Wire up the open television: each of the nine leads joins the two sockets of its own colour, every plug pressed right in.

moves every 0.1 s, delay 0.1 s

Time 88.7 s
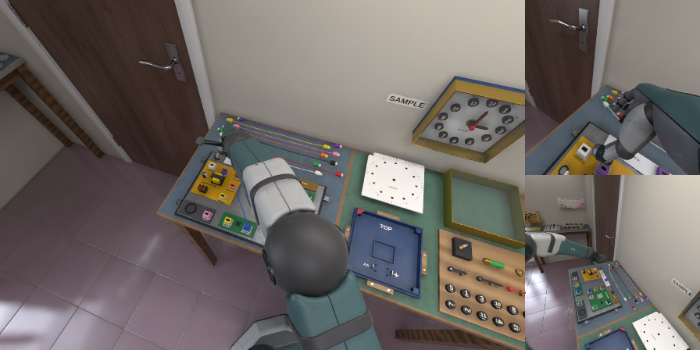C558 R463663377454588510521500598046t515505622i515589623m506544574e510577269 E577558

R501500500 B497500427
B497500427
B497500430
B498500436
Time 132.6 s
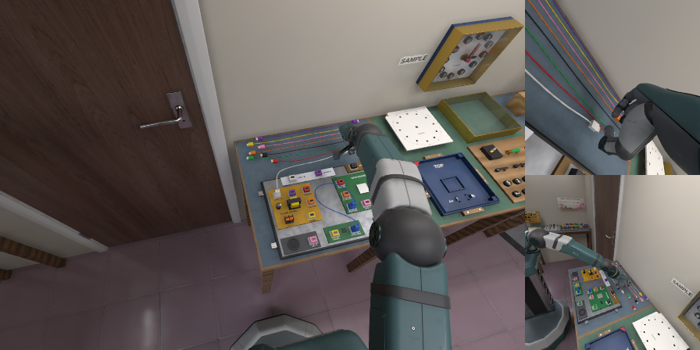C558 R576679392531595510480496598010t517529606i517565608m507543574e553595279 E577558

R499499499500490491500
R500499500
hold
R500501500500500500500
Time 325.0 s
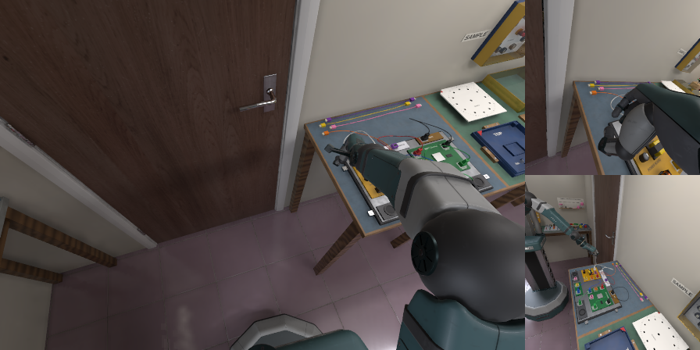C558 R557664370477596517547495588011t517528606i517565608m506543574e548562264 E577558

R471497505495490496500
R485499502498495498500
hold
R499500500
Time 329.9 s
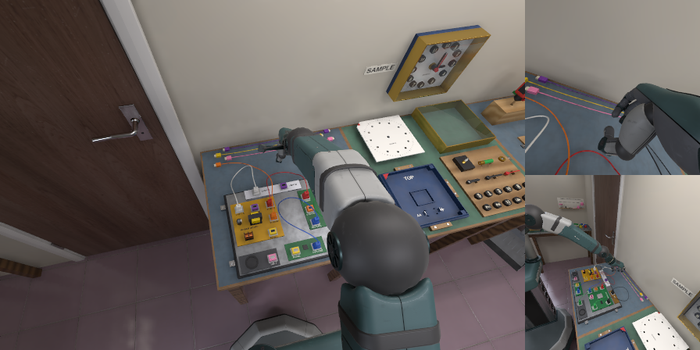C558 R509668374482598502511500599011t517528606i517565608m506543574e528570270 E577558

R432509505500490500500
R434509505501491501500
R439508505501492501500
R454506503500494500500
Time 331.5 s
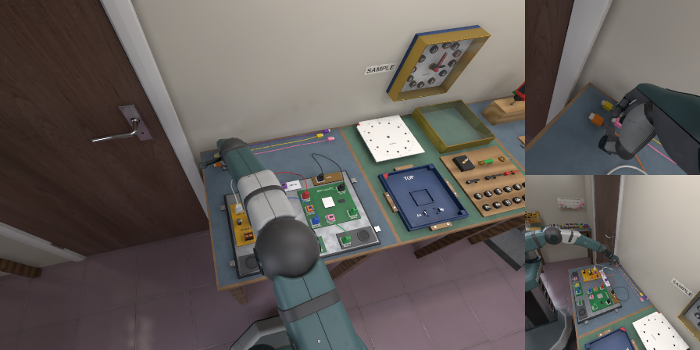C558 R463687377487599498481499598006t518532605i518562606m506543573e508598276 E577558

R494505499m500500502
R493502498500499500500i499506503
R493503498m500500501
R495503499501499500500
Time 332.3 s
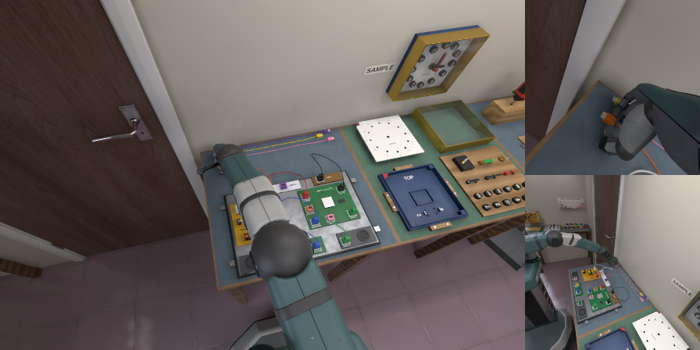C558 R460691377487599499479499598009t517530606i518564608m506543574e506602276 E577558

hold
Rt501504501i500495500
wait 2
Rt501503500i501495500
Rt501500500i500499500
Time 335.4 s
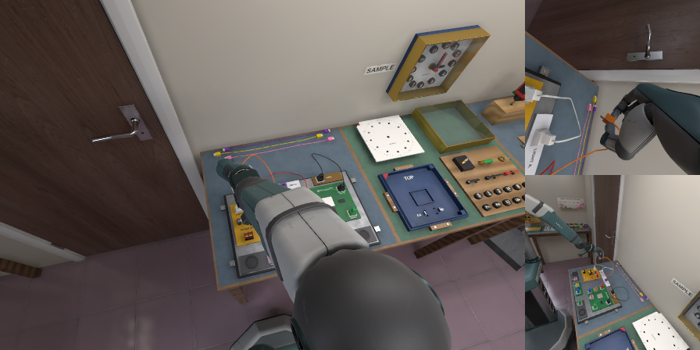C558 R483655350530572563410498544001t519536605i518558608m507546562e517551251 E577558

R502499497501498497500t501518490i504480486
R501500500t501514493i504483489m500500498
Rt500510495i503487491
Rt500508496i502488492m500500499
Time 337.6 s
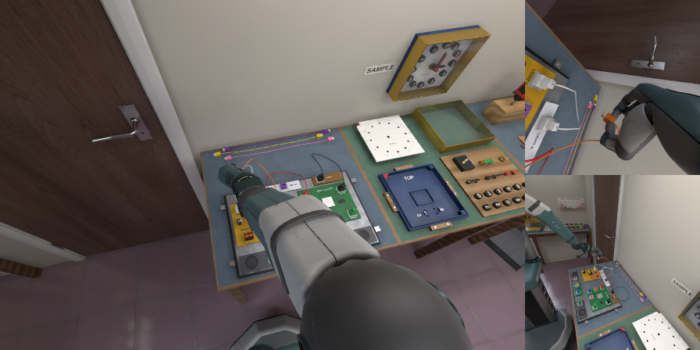C558 R485654348531567568408503539002t518535605i518558608m507546562e517549249 E577558

B500500470
R502500500 B500500456
B500500444
B500500434
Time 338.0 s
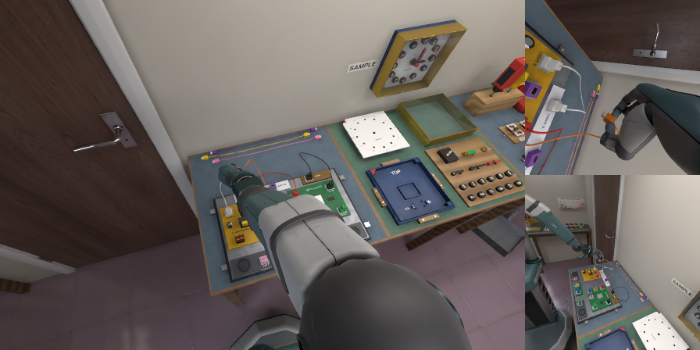C558 R485654348531567568408503539002t518535605i518558608m507546562e517549249 E577558

B500500428
R501499500 B500500427
B500500429
Rt500509497 B500500433
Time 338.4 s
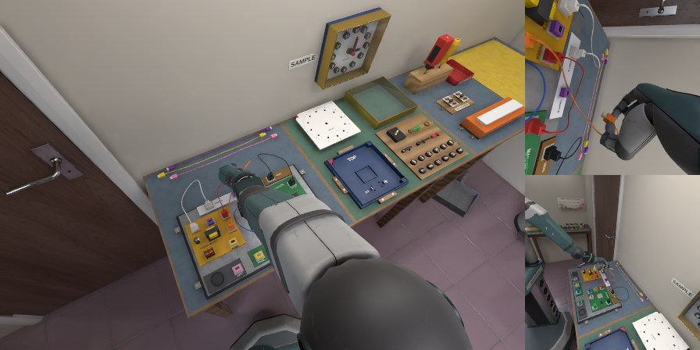C558 R485654348531567568408503539002t518535605i518558608m507546562e517549249 E577558

B500500441
R500500499 B500500453
B500500467
R499500500 B500500482
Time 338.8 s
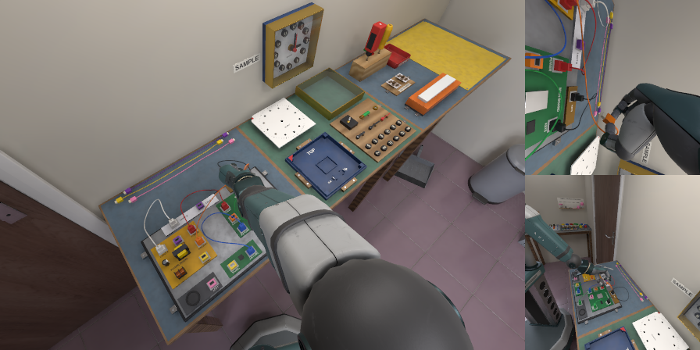C558 R485654348531567568408503539002t518534606i518557608m507546562e517549249 E577558

R499500500 B502500496
R499500499 B507500508
B514500517
R501499500 B522501524
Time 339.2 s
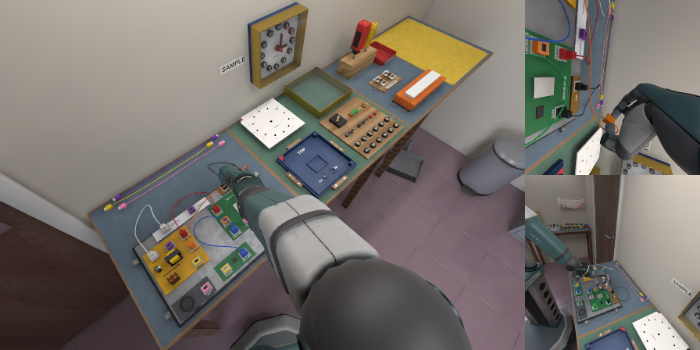C558 R485654348531567568408503539003t518534606i518557608m507546562e518549249 E577558

B530501532
R500500500 B537501539
R500500500 B543502546
B549502553
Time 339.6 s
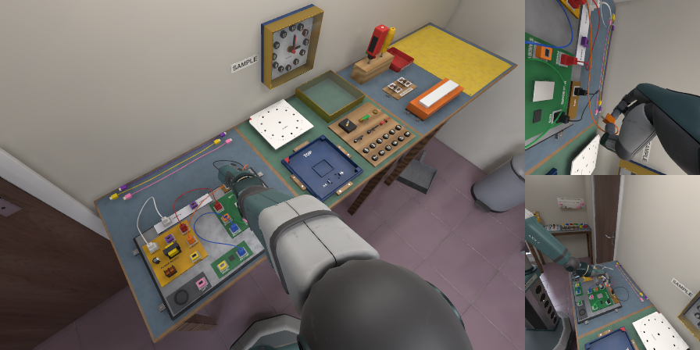C558 R485654348531567568408503539003t518534606i518557608m507546562e518549249 E577558

R499500500 B554503558
B559503564
B563504570
B567505573
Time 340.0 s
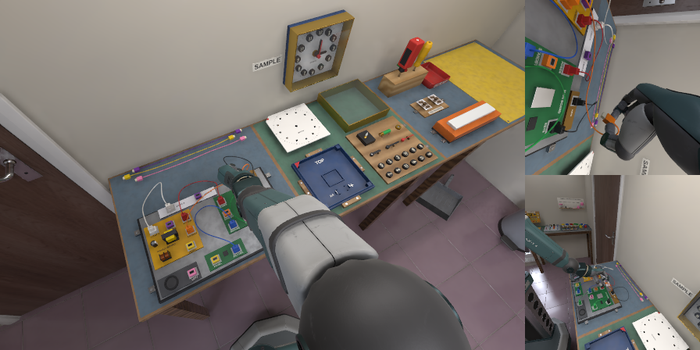C558 R484654348531567568408503539003t518534606i518557608m507546562e517549249 E577558

B570505576
B572505576
R499500500 B573505578
B573506579
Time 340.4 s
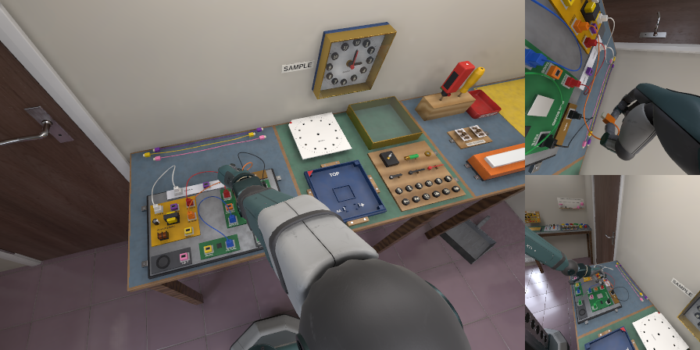C558 R484654348531567568408503539003t518534606i518557608m507546562e517549249 E577558

R499500500500500500500 B572506578
B571506576
B569505573
B566505570
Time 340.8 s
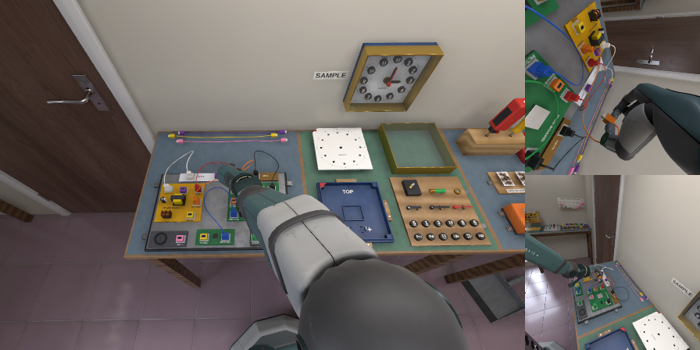C558 R484654348531567568408503539003t518534606i518557608m507546562e519549250 E577558

R500500500 B563505567
B559504562
B553503555
B548503551
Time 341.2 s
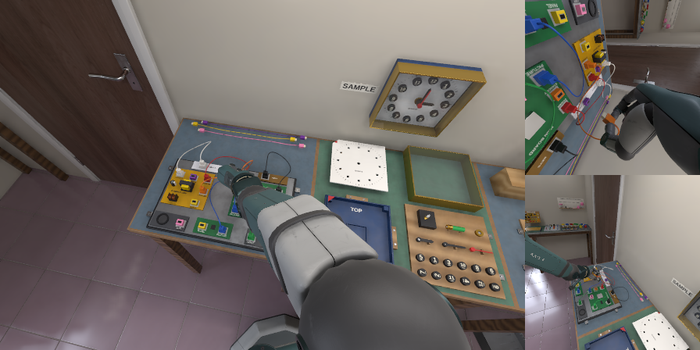C558 R484654348531567568408503539003t518534606i518557608m507546562e517549249 E577558

B542503545
B535502537
R501500500 B527502527
B520501519
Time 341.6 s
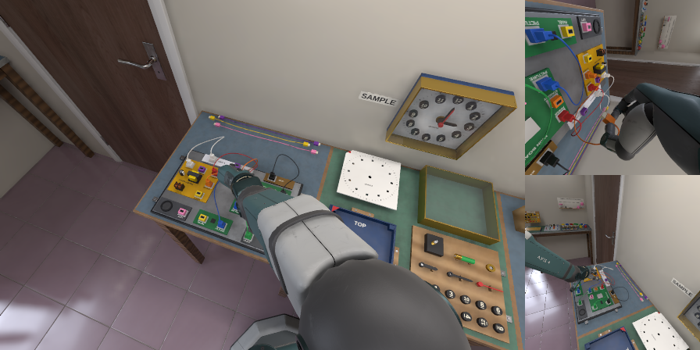C558 R484654348531567568408503539003t518534606i518557608m507546562e517549249 E577558

B513501511
R501500500
hold
hold
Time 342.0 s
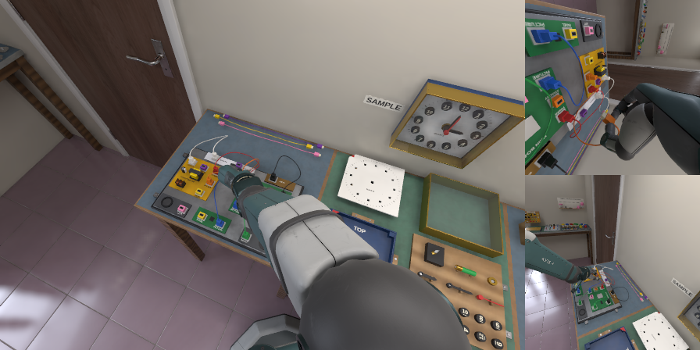C558 R484654348531567568408503539003t518534606i518557608m507546562e517549249 E577558

hold
hold
hold
hold
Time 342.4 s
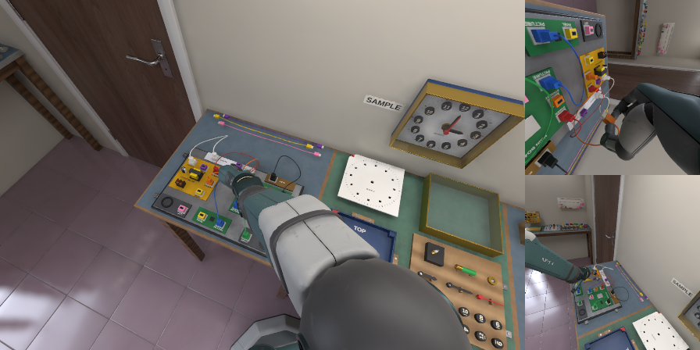C558 R484654348531567568408503539003t518534606i518557608m507546562e517549249 E577558

hold
hold
hold
R502519506504500501500t499508497i502489492
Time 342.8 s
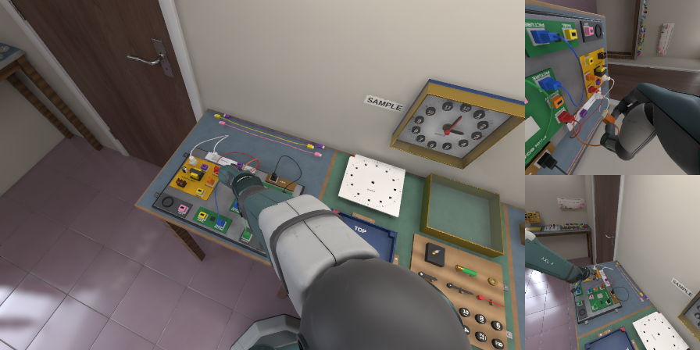C558 R485654348531567568408503539003t518534606i518557608m507546562e517549249 E577558

R504537511507500501500t499506498i502491494
R504544511506500501500t499505498i502492494
R502538507504500501500
R501531503t500504499i502493495
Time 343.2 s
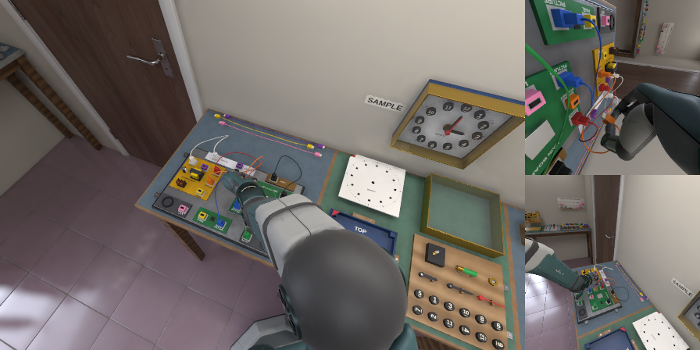C559 R486668351531562572408499540003t517534606i519558608m507546562e515558257 E577558

R501527501501500500500t500502499i501495497
R500519500
R500512498i500496498m500499501
R499506497t501504498m500499502
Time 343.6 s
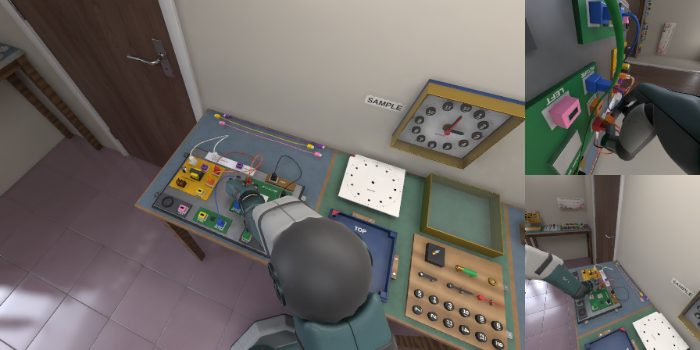C558 R486678352530561573408498540003t517533607i519558608m507546562e513566263 E577558

R499504497
R498502497500499500500i500496498m500500502
R498500497
R499498497t501503498
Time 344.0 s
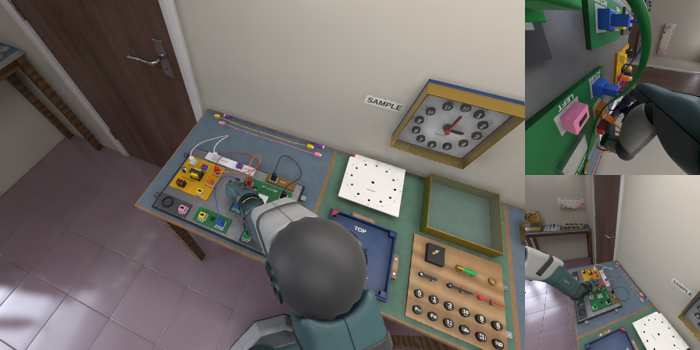C558 R485680351530561573408498539003t517533606i518558608m507545564e512567264 E577558

R499498497
R499498498
R499498498t500503499m500499501
R499499497
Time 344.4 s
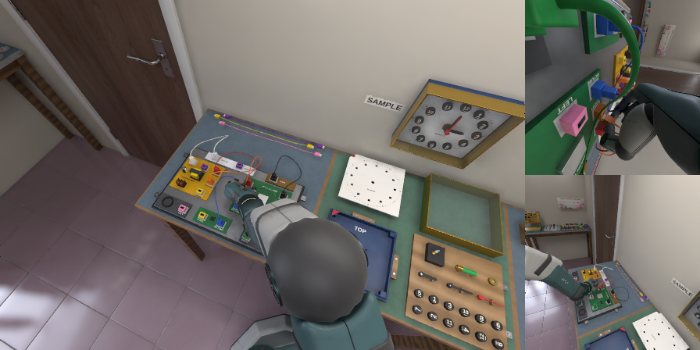C558 R485679350530561574408498539003t518533606i518558608m507545565e512567263 E577558

R499499497
R499497498
R499495498
R500493499
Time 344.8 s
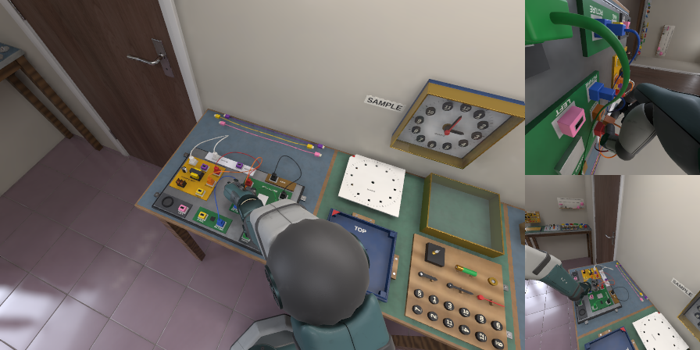C558 R485678349529561574408498539003t517533607i518558608m507544565e512566263 E577558

R500492500499500499500
R498493499493500498500
R496496497487501497500
R496498495484501497500
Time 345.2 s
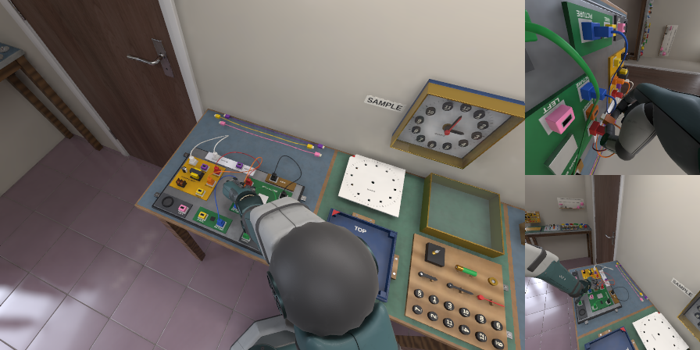C558 R484676349531565569408502538003t517533607i518558608m507544565e513563261 E577558

R496499496485501497500
R497499497491501498500
hold
hold
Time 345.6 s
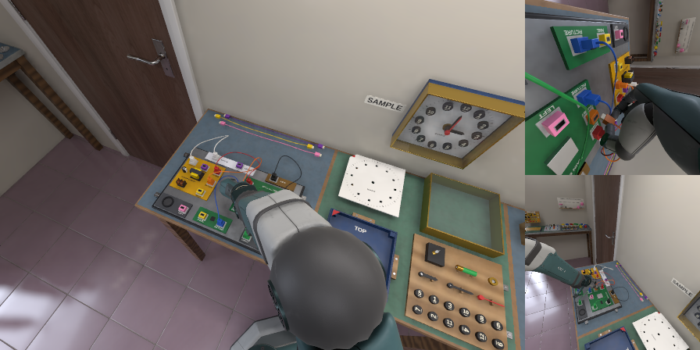C558 R483676347534575557408512538003t517533607i518558608m507544565e513560259 E577558

hold
R503504502
R505508503501501501500
R504508502
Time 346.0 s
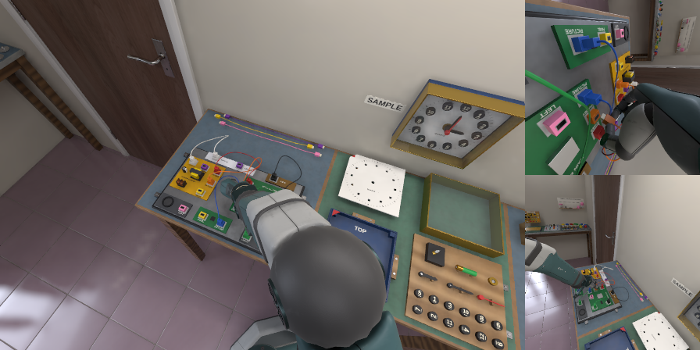C558 R484677348534575557409512539003t517533607i518558608m507544565e513561259 E577558

R502505501
R501503502503500501500
R501502503505500501500
R498502502506499501500
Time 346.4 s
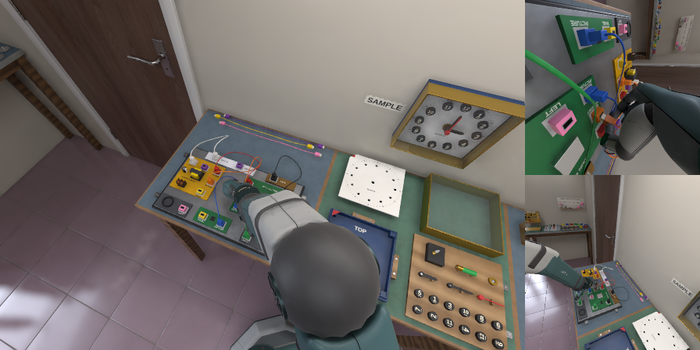C558 R484679349534573559409509540003t517533607i518558608m507544565e513563261 E577558

R496501500507498501500t501504498
R499501497509498502500i501495498m500501499
R503501494510499502500t501505497i501494497m500501498
R501501495508499502500t502506497
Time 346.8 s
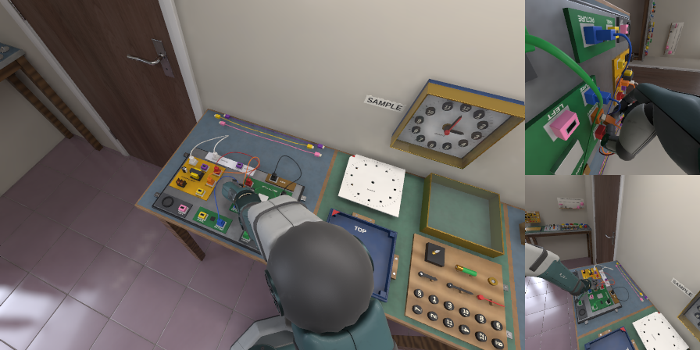C558 R484678349531567568408503539003t516533606i518558608m507544565e512564262 E577558

R498502496507499502500t502506497i502493496
R499502496506499501500t502507497m500500499
R502502495505499501500
R501502496505500502500
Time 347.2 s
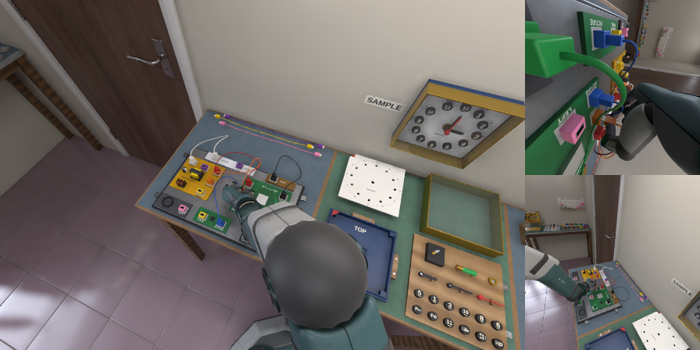C558 R483678347528560575407497538003t517534606i519558608m507545563e511565262 E577558

R499502496505499502500
R499503496505499501500
R500502497505500501500
R501502498503500501500
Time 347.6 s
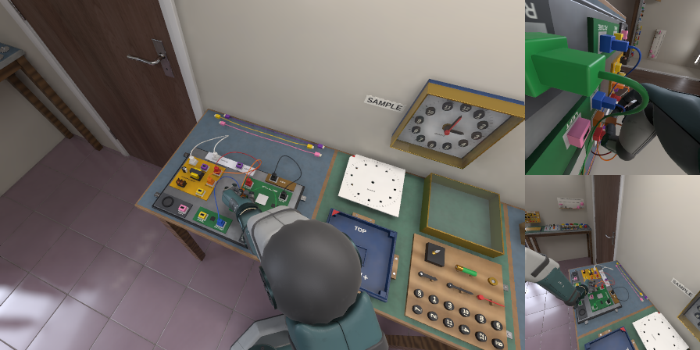C558 R483678346526555579407492536003t517534606i519558608m507545563e511567263 E577558

hold
hold
R501502499496501501500t502509496i501490495
R501502500494502502500t503517491i502483490m500500501
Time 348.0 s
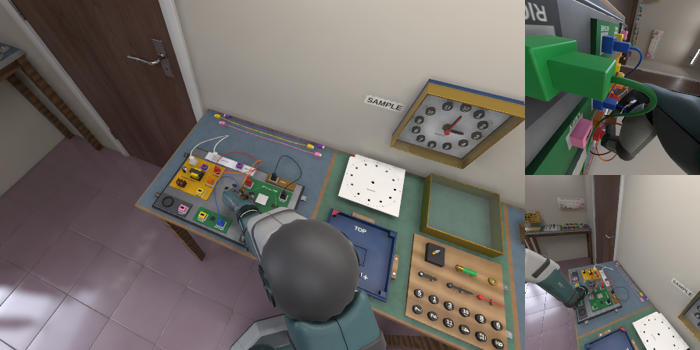C558 R483678346526554580407490536003t517534606i519558608m507545563e510568264 E577558

R501502500498501501500t504524484i504477483
R501502499504499498500t504525484i504476482
R501503499t505525483
R501503500502499499500m500500499
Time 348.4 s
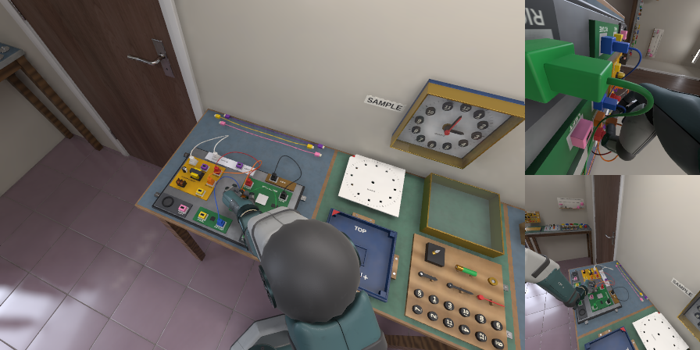C558 R483678346526555580407490537002t516534606i519558609m507545564e511567264 E577558

R501504500
R500506500
R500507500
R501507500
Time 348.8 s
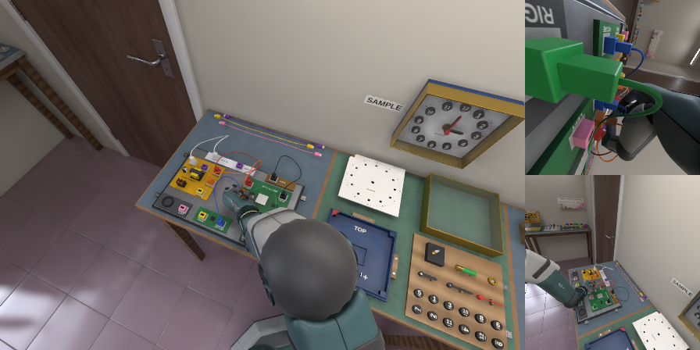C558 R483679346526554580407490536002t516534606i519558609m507545563e510569264 E577558

R501507500
hold
Rt505525483i505475480
hold
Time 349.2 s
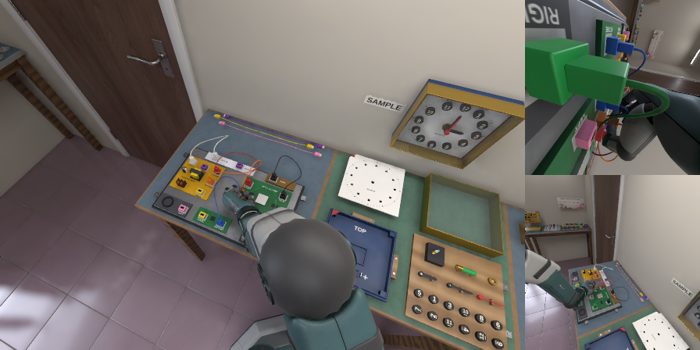C558 R483679346526554580407490536002t515535606i519558609m507545563e510569265 E577558

hold
R501503500
R501501500499501500500
R501500501494502502500
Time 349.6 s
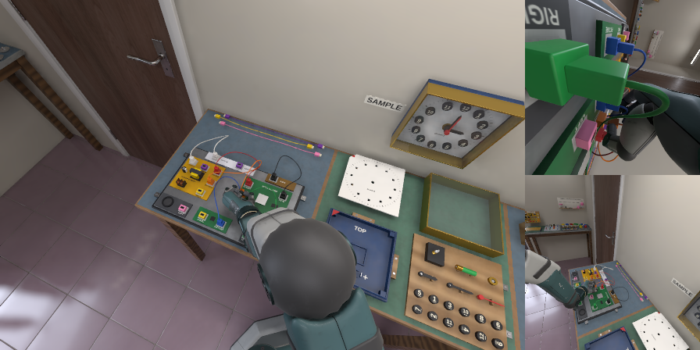C558 R483679346526554580407490536002t515535606i519558609m507545563e510569264 E577558

R501500501490504504500
R501500500495502502500
R501501499501500499500t506522486i505477483m500501499
R501502499503499499500t505521487i504478484
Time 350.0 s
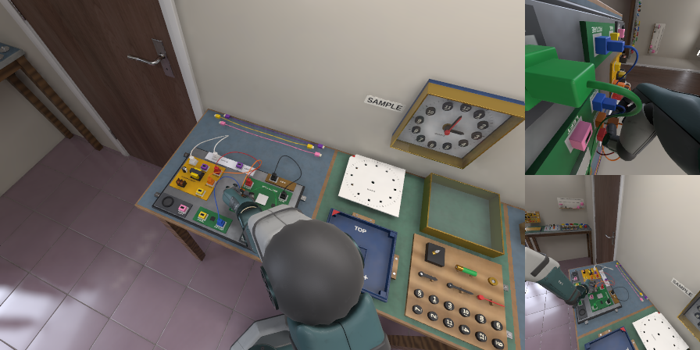C558 R483679346526561575409490540002t515535606i519559609m507545563e511567263 E577558

Rt505523485i505476482
R501502500499500500500t506525483i506475480
hold
R500502500503499499500
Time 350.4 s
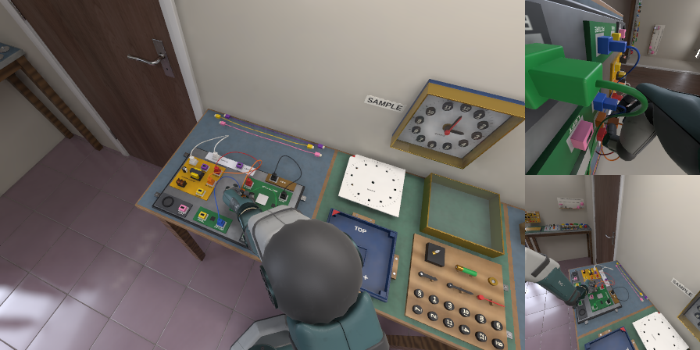C558 R483679346526560575409490539002t515535606i518559609m507546562e511567263 E577558

R500503500507497497500
R500504500506498497500
R501504500
R501505500
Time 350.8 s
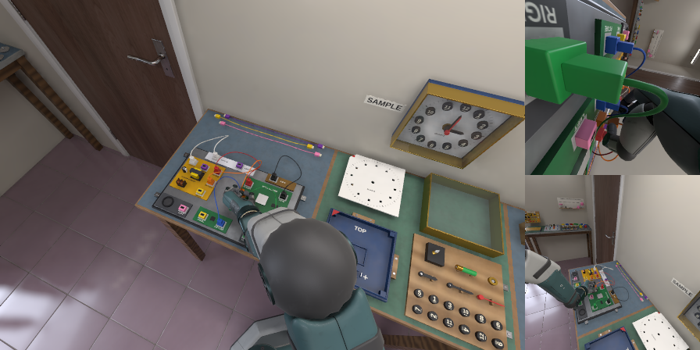C558 R483679346526554580407490537002t515535606i518559609m507546562e510569264 E577558

R501506500
R501508500
hold
R500508499
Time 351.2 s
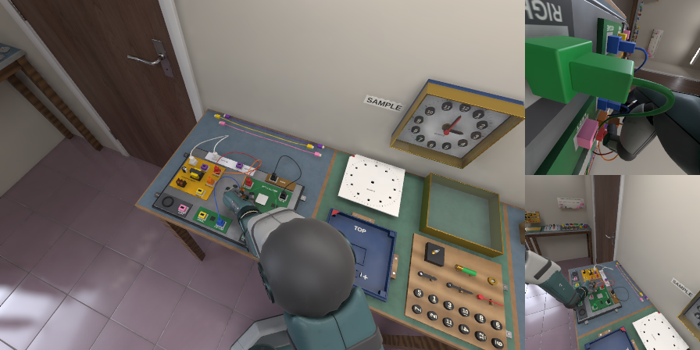C558 R483680346526554580408490537002t515535605i518559609m507546562e510569265 E577558

hold
hold
hold
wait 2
R500503500t506522486i506477482m500499502
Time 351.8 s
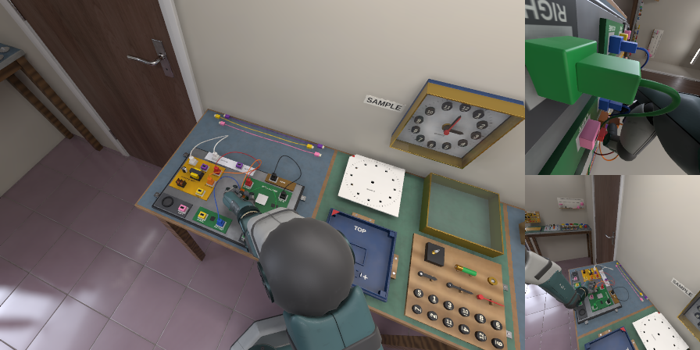C558 R483680346526554580408490537002t514536605i518559609m507546562e510570265 E577558

R500500500t505512494i503487491m500499505
Rt503500500i500499497m500497508
R500499500t503495502i500504499m500499507
R500497500t503495502i500505499
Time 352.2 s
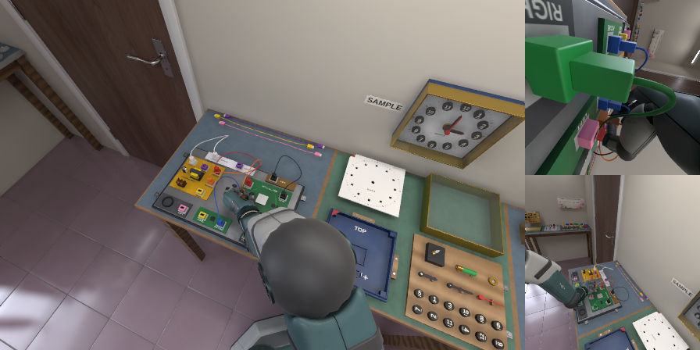C558 R483680346526554580407490537002t516535606i518559608m507543568e510569265 E577558

R500493500t502495501i499505499m500500502
R500488500t501498500i500502500m500500504
R500486500t500500499
R500490500i500499500
